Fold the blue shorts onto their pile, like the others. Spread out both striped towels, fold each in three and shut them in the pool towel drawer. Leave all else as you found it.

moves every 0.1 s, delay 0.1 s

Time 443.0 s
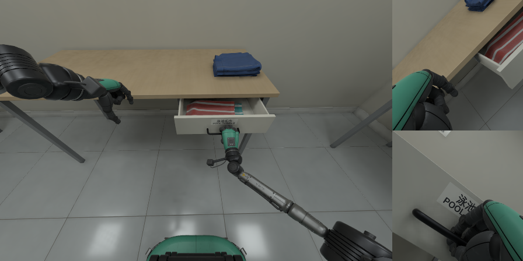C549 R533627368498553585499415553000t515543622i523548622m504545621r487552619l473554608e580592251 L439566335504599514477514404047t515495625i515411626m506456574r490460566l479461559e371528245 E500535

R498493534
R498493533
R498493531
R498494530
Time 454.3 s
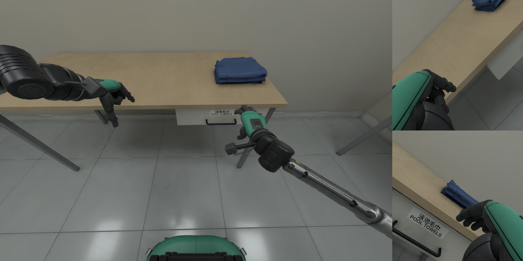C549 R541591342499582558498442582087t515496624i521598626m504597626r487598622l473596607e608575240 L440566335504599514477514404065t515508624i515400625m506456574r490460566l479461559e371528244 E500535

R504481492493500500500t500495499i500505499m500506499r500506500l499506497 Li500496499
R504483493494500500500t500498500i500503500m500503500r500503500e508486507 Li500497499
R503486495495500500500t500495499i500505499m500505500r500505500l499505497 Lt500502499i500497499
R502490496496500499500 Li500498499
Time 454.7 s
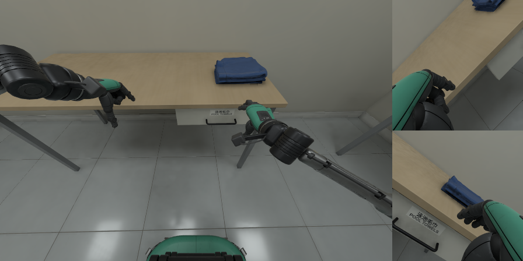C549 R543582338499587549498451587096t515490624i521604625m504604625r487605622l472601604e612568243 L440566335504599514477514404069t515511623i515396624m506456574r490460566l479461559e371528244 E500535

R501494498l500503498
hold
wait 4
L501500500
hold
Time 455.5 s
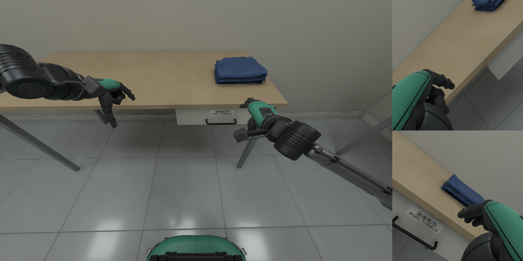C549 R543581338499588547498453588096t515488623i521606624m504606625r487607622l473601604e612567244 L440566335504599514477514404071t515512623i515395623m506456574r490460566l479461559e371528244 E500535

hold
hold
L500499500
hold
